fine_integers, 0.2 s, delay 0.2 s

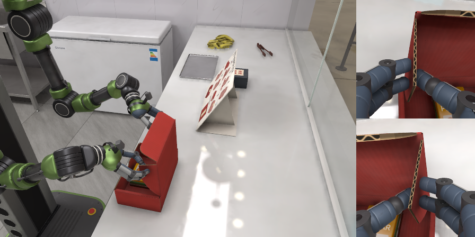R 628 -124 991, 83 19 -52, 18 -98 -7, 1, tips 0 -7 142, 12 12 146, -12 10 145. L 626 103 990, 84 -18 -52, -17 -98 8, 0, tips 0 4 142, 12 -12 146, -12 -13 144. Base. Camera 887 -710 1661, -19 78 -60, 97 23 -1
62770,-12402,99060,-26033,-1876,-14543,67,0,-682,14202,1152,1193,14600,-1151,998,14492,62560,10315,98970,26077,-1670,14568,0,0,415,14228,1152,-1167,14638,-1152,-1316,14423,0,0,0

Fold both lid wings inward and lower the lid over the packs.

59380,-12464,96732,-25083,-2981,-15221,0,0,-178,13982,1151,273,14256,-1152,545,14337,59282,10086,96520,24960,-3150,15055,0,0,-175,13936,1152,-20,14208,-1152,-1079,14415,1,11,0
